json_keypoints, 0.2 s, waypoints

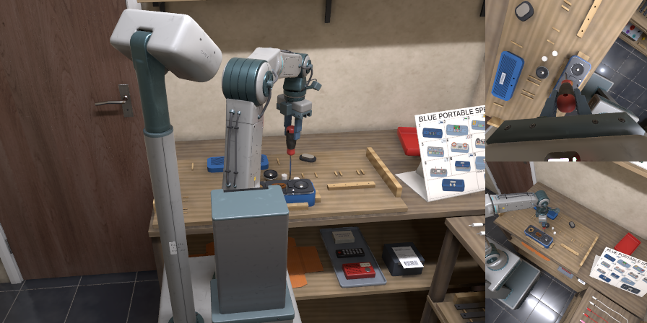R 418 -202 258, 0 2 -100, -84 -53 -1, 31. Base. Camera -734 58 820, 87 -7 -49, -10 -99 -2
{"arm": {"points": [417.4, -204.2, 378.1, 439.3, -188.4, 258.5, 396.3, -215.7, 257.8]}, "base": [0.0, 0.0, 0.000]}

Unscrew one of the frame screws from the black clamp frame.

{"arm": {"points": [417.0, -203.7, 386.1, 427.8, -201.8, 266.2, 407.8, -202.3, 266.1]}, "base": [0.0, 0.0, 0.001]}
